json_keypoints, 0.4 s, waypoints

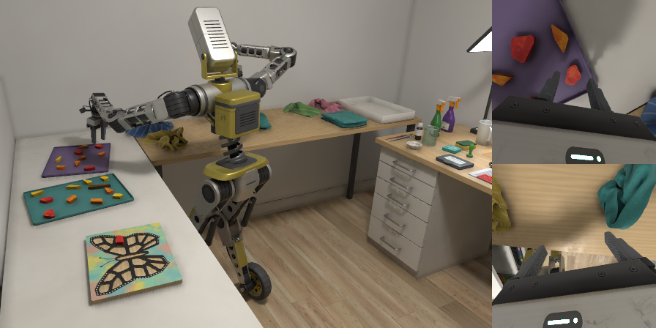R 321 -338 257, 0 0 -100, 0 -100 0, 110. L 624 285 51, 16 6 -99, 33 -94 0, 52. Base. Camera -1236 1160 750, 64 -66 -39, -72 -70 1
{"right": {"points": [320.7, -337.7, 377.2, 320.9, -272.8, 257.2, 320.7, -402.8, 257.3]}, "left": {"points": [604.5, 278.2, 169.3, 635.8, 251.2, 51.1, 612.2, 318.8, 51.1]}, "base": [0.0, 0.0, 0.000]}

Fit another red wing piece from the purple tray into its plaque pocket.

{"right": {"points": [320.7, -337.7, 377.3, 320.8, -272.7, 257.3, 320.6, -402.7, 257.3]}, "left": {"points": [604.2, 278.6, 160.5, 633.9, 256.2, 42.3, 613.6, 314.3, 42.2]}}
